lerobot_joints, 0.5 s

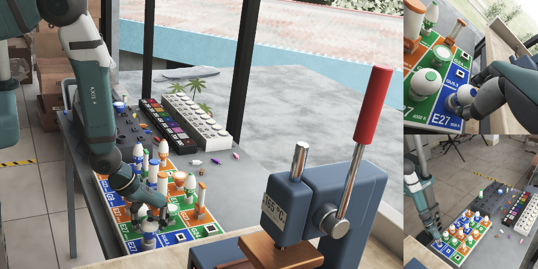R joints -73 61 112 -30 0, 192 492 104, 0 0 -100, 29 96 0, 33, tips 17 13 124, 14 78 125, 6 44 70. Torso joints 937. Base. Camera 1010 195 787, -81 41 -42, 41 91 10
{"j1.pos": -73.3, "j2.pos": 61.0, "j3.pos": 111.8, "j4.pos": -29.6, "j5.pos": 0.1, "grip.pos": 34, "thumb_x.pos": 16.8, "thumb_y.pos": 12.8, "thumb_z.pos": 124.4, "index_x.pos": 13.6, "index_y.pos": 77.7, "index_z.pos": 125.0, "middle_x.pos": 6.3, "middle_y.pos": 43.7, "middle_z.pos": 69.6, "t1.pos": 936.7, "forward.pos": 0.0, "left.pos": 0.0, "turn_left.pos": 0.0}

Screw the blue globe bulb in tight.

{"j1.pos": -73.2, "j2.pos": 61.0, "j3.pos": 111.8, "j4.pos": -29.5, "j5.pos": 0.1, "grip.pos": 15, "thumb_x.pos": -2.3, "thumb_y.pos": 26.9, "thumb_z.pos": 124.7, "index_x.pos": 33.2, "index_y.pos": 63.8, "index_z.pos": 124.2, "middle_x.pos": 6.3, "middle_y.pos": 43.7, "middle_z.pos": 69.0, "t1.pos": 936.6, "forward.pos": 0.1, "left.pos": 0.0, "turn_left.pos": 0.0}
